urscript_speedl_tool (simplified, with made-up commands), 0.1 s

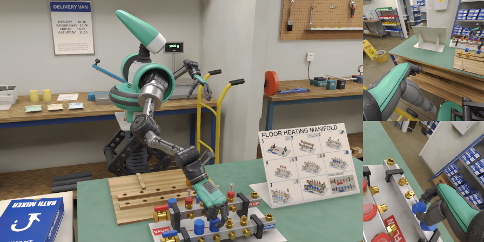R 112 629 910, 2 100 1, 73 -1 -68, 24, tips 15 24 125, 23 64 126, 6 62 126, -10 43 56, -22 42 51. L 97 461 1846, -25 84 -47, -86 3 52, 96, tips 15 12 123, 21 -106 124, 4 -106 125, -13 -107 122, -28 -104 102. Base. Camera 724, 0 31 95, 100 -1 0

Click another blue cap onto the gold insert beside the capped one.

right: speedl(in_tool([0.001, -0.004, 0.003, 0.00, 0.00, 0.00]), a=5)
right: rq_move(187)
right: set_thumb([0.005, -0.011, 0.001])
right: set_index([-0.003, 0.017, 0.001])
right: set_middle([-0.003, 0.017, 0.002])
right: set_ring([0.000, 0.000, 0.000])
right: set_little([0.000, 0.000, 0.000])
left: speedl(in_tool([0.000, 0.000, 0.000, 0.00, 0.00, 0.00]), a=5)
left: rq_move(0)
left: set_thumb([0.000, 0.000, 0.000])
left: set_index([0.000, 0.000, 0.000])
left: set_middle([0.000, 0.000, 0.000])
left: set_ring([0.000, 0.000, 0.000])
left: set_little([0.000, 0.000, 0.000])
set_base([0.000, 0.000, 0.00])
